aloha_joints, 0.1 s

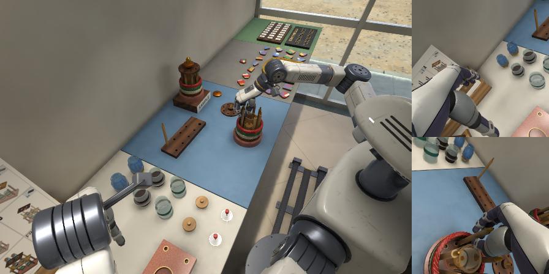R joints 96 56 -84 108 94 -62 7, 539 -163 159, -2 3 -100, 68 73 1, 6, tips 15 36 125, 24 59 126, 6 54 125, -10 41 64, -21 39 58. L joints 8 94 36 105 95 -96 18, 411 470 329, 0 0 -100, -100 0 0, 96, tips 15 12 123, 21 -106 124, 4 -106 125, -13 -107 122, -28 -104 102. Torso joints 574. Base. Camera 122 426 792, 51 -44 -74, -68 -73 -3
[0.137, 1.636, 0.635, 1.840, 1.659, -1.677, 0.309, 1.00, 0.015, 0.012, 0.123, 0.021, -0.106, 0.124, 0.004, -0.106, 0.125, -0.013, -0.107, 0.122, -0.028, -0.104, 0.102, 1.680, 0.972, -1.470, 1.883, 1.649, -1.082, 0.116, 0.06, 0.015, 0.036, 0.125, 0.024, 0.059, 0.126, 0.006, 0.054, 0.125, -0.010, 0.041, 0.064, -0.021, 0.039, 0.058, 0.574, 0.000, 0.000, 0.000]

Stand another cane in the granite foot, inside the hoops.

[0.136, 1.639, 0.635, 1.839, 1.661, -1.675, 0.309, 1.00, 0.015, 0.012, 0.123, 0.021, -0.106, 0.124, 0.004, -0.106, 0.125, -0.013, -0.107, 0.122, -0.028, -0.104, 0.102, 1.722, 0.965, -1.473, 1.891, 1.648, -1.108, 0.132, 0.13, 0.015, 0.032, 0.125, 0.024, 0.063, 0.126, 0.006, 0.058, 0.125, -0.010, 0.041, 0.064, -0.021, 0.039, 0.058, 0.573, 0.000, 0.000, 0.000]
